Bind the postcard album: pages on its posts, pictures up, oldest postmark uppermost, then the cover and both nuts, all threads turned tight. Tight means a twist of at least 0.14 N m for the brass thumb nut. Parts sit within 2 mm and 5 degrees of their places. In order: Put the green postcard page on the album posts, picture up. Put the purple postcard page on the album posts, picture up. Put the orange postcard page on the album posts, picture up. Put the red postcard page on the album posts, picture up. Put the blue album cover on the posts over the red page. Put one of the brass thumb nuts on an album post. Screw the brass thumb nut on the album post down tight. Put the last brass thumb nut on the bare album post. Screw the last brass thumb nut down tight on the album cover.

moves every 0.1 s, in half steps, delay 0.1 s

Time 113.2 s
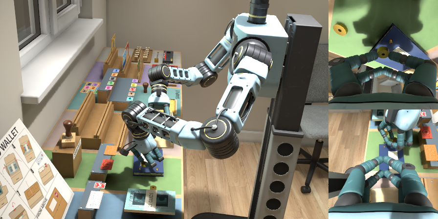C525 R503667568503570429400503498000t518494631i519507631m481508631r481495631e553645662 L497686540524595520438499578016t519516608i519484608m481494607r481505607e545626483

R501562492
R502542500
Rt500502498
R502508502
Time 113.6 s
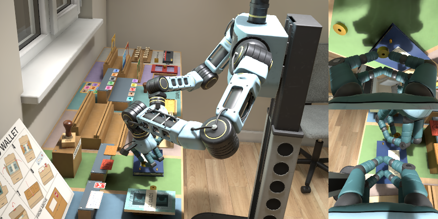C525 R503678565503570429400500496000t518494631i519507631m481508631r481495631e554646659 L497686541524595520438499578016t519516608i519484608m481494607r481505607e545626484

hold
hold
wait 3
R502498504 L504496502
Ri500497498m500497498
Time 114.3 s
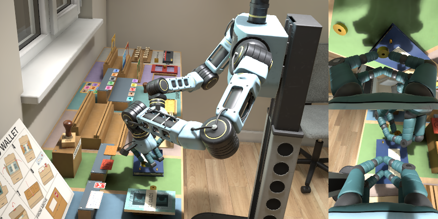C525 R503679565503571429400500496000t518494630i519506631m481508631r481495631e555646659 L497686540524595520438499578016t519516608i519484608m481494607r481505607e545626483

hold
Rt500502499 L502498502
Rr500503498
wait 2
R500504504 L494502503498510500500
R499510508 L487504507498518500500
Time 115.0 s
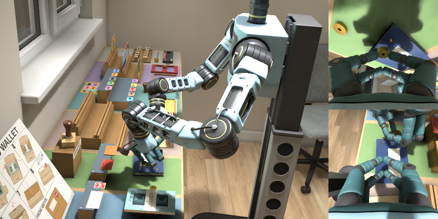C525 R502679565503571429400500496000t518494630i519507630m481508630r481495630e555646659 L497686541524595520438499578016t519516608i519484608m481494607r481505607e545626483

R497514510500502500500 L481506508498522500500
R497516510 L481508508498522500500
R497516510m500497499 L487510507
R497516510500502502500 L496510504
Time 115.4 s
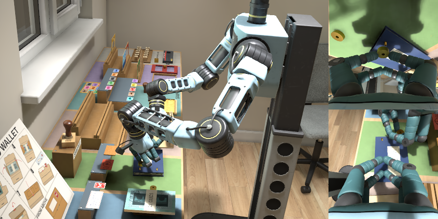C525 R502681566502571429400500497000t518494630i519507630m481508630r481495630e555646659 L494687542526595517447500584016t519516608i519484608m481494607r481505607e541627487

R497514508 L500510502
R497512506500502500500 L502508502
R500510504 L502506500
R500508504 L502506500
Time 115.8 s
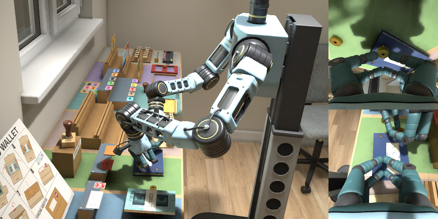C525 R501684568501571429400500498000t518494630i519507630m481508630r481495630e556647659 L494689542527595515449500586016t519516608i519484608m481494607r481505607e540628488

R502508502 L502506500
R502506502 L502506502
R502506500 L502506502
R502506500 L502508502
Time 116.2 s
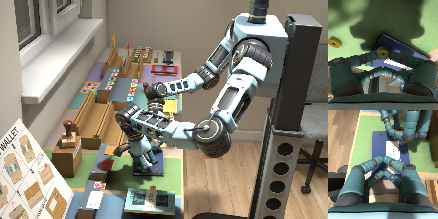C525 R501685568501571429400500498000t518494630i519507630m481508630r481495630e556647659 L494690542527595515449500586016t519516608i519484608m481494607r481505607e540628489

L502508502
L502510500
Lt500496498i500504499
hold
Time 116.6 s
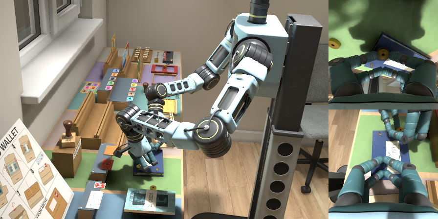C525 R501686568501571429400500498000t518494630i519507630m481508630r481495630e556647659 L494691542527595515449501586016t519516608i519484607m481494607r481505607e540629489

L502502502i500503500m500504498
Li500504499m500505498e496496500
hold
Li500505498
Lr500495497
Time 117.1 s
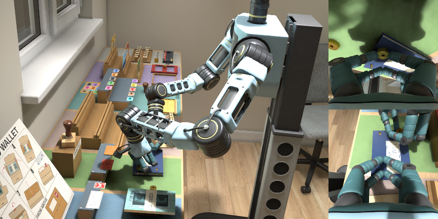C525 R501686568501571429400500498000t518494630i519507630m481508630r481495630e556647659 L493692542527595515449500586016t519515607i519484608m481494608r481505608e540628489

hold
L504502498500518500500
L507502493500548500500
L508500487500584498500
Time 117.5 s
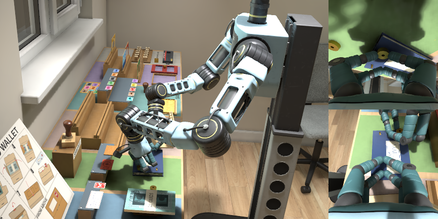C525 R501686568501571429400500498000t518494630i519507630m481508630r481495630e556647659 L494692542527595515451500587016t519515607i519484608m481494608r481506608e540628489

L506500481500614498500
L505500476500632498500
L501500476500640498500
L495502477500644498500
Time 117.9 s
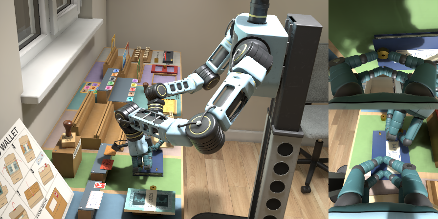C525 R501686568501571429400500498000t518494630i519507630m481508630r481495630e556647659 L494692538530595495515500599016t519515607i519484608m481494608r481505608e536627491

L490502479500644498500e475480503
L486500480498646500500e480476496
L482500484498646500500
L479500488498646498500
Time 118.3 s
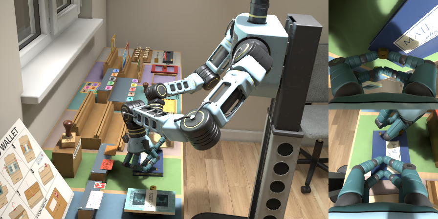C525 R501686568501571429400500498000t518494630i519507630m481508630r481495630e556647659 L492692534517595475583500557016t519515607i519484608m481494608r481505608e532624492

L477500493498644498500
Ri500497499 L476502499500644498500
L477502505500646500500
L479502510500646500500
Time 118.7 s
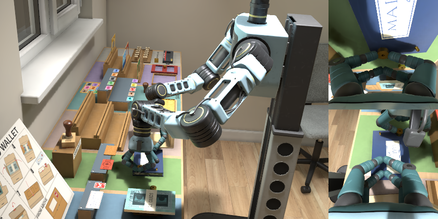C525 R501686568501571429400500498000t518494630i519507630m481508630r481495630e556647659 L487692533494595470598500478016t519515607i519484608m481494608r481505608e532620489

L480500514500646500500e514462465
L484500518500646500500e516460466
L488500521500646500500e518460466
L493500523500644500500e520462468
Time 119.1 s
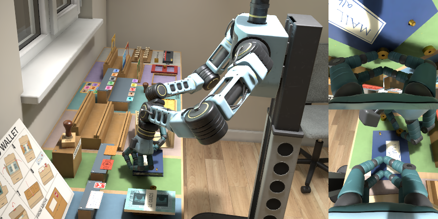C525 R501686568501571429400500498000t518494630i519507630m481508630r481495630e556647659 L483692536474595485549500413016t519515607i519484608m481494608r481505608e534614483

L499500524500644500500
L503500525500644502500t500498500i500506497
L507500525502646502500
L513500524502646502500
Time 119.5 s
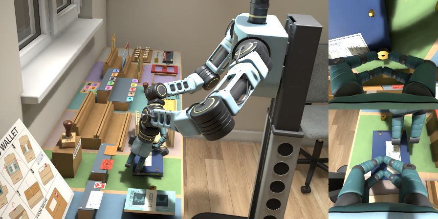C525 R501686568501571429400500498000t518494630i519507630m481508630r481495630e556647659 L483692540471596505480499402016t519515607i519484608m481494608r481505608e537609478

L516500520502646500500
L520500516502644500500
L523500513502644500500
L523500507504638500500
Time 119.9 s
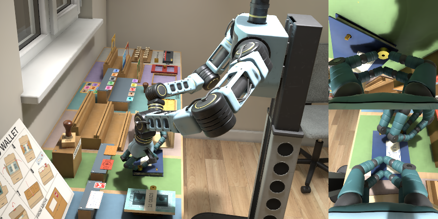C525 R501686568501571429400500498000t518494630i519507630m481508630r481495630e556647659 L486692544488596526409500457016t519516608i519484608m481494608r481505608e537605477

L522500502504626500500
L518500502502596500500
L512500501502558500500
L506500501
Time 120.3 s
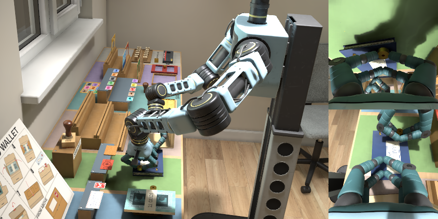C525 R501686568501571429400500498000t518494630i519507630m481508630r481495630e556647659 L490692544507595529402500522016t519516608i519484608m481494608r481505608e534606479

hold
hold
hold
L502500502500500498500i500504498m500503498r500496498
L502500502500498498500t500499499i500501499m500501499r500499499
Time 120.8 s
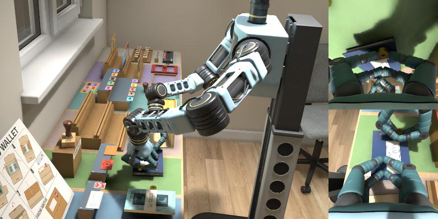C525 R501686568501571429400500498000t518494630i519507630m481508630r481495630e556647659 L490692544509595529404500529016t519516608i519484608m481494608r481505608e534606479

L502500502500500500500t500501500i500499500m500499500r500501500e494494503
L502500502500502500500t500503500i500497500m500497500r500503500
Lt500505501i500495500m500495500r500505500
L500500500500496500500t500508501i500492501m500487500r500514500
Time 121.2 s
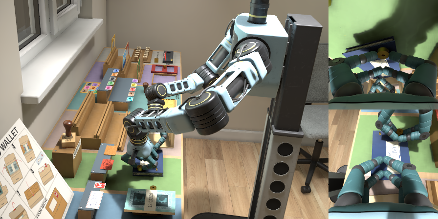C525 R501686568501571429400500498000t518494630i519507630m481508630r481495630e556647659 L490692544509595529404500529019t519517608i519482608m481492609r481507609e533605480

L496496502498466502500t500505501i500495501
L492496501494434501500t500501500i500500501m500491500
L486494500492398501500t500498500i500502500m500495500r500505500
L480492498490376499500
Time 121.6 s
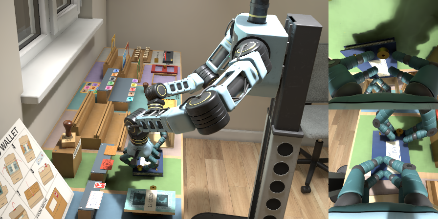C525 R501686568501571429400500498000t518494630i519507630m481508630r481495630e556647659 L489692544504596529401500514031t519523609i519477609m481481609r481519609e534605479

L479494494490362497500
L481496490493358495500
L483498486493356495500
L486500482493354493500
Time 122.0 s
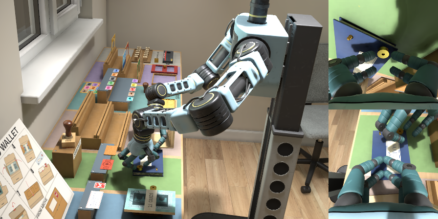C525 R501686568501571429400500498000t518494630i519507630m481508630r481495630e556647659 L485691543487597519418501443027t519521609i519478609m481478609r481522609e536605478

L490500479495354493500e484516516
L494500479497354494500
L501500478498354496500
L507500477498354498500
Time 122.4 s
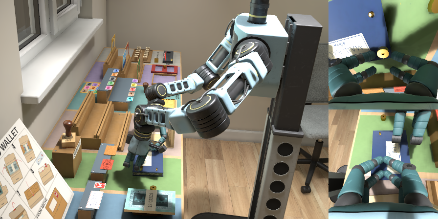C525 R501686568501571429400500498000t518494630i519507630m481508630r481495630e556647659 L483691540482598505476500403027t519521609i519478609m481478609r481522609e534608480

L510498479498354500500
L516498482498354500500
L520498486500354500500e492518515
L523500489500354502500e492514513
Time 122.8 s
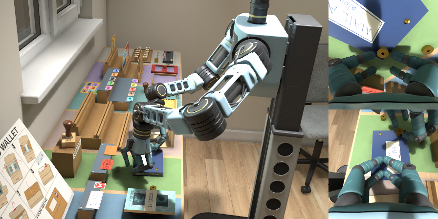C525 R501686568501571429400500498000t518494630i519507630m481508630r481495630e556647659 L484691536486599490556499417027t519521609i519478609m481478609r481522609e533612483

L523500493498356502500
L527500497498356500500
L526498503498356500500
L525498509500354500500
